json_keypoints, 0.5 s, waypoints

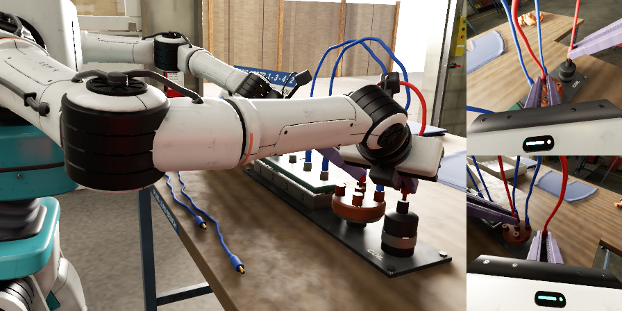R 663 -329 138, 66 49 -57, 59 -81 0, 13. L 652 -207 122, 68 -46 -56, -56 -83 0, 13. Base. Camera 190 -866 380, 28 92 -28, 96 -30 0
{"right": {"points": [583.7, -387.4, 206.2, 653.3, -315.7, 137.8, 673.0, -342.6, 137.7]}, "left": {"points": [570.0, -150.9, 190.1, 642.5, -220.4, 122.3, 661.2, -192.9, 122.3]}, "base": [0.0, 0.0, 0.000]}

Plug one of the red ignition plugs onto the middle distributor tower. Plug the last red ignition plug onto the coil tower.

{"right": {"points": [584.1, -387.1, 192.9, 657.6, -320.6, 124.4, 669.6, -337.0, 124.3]}, "left": {"points": [570.5, -152.0, 177.2, 646.5, -215.5, 108.9, 657.8, -199.0, 109.0]}, "base": [-0.1, 0.0, 0.000]}
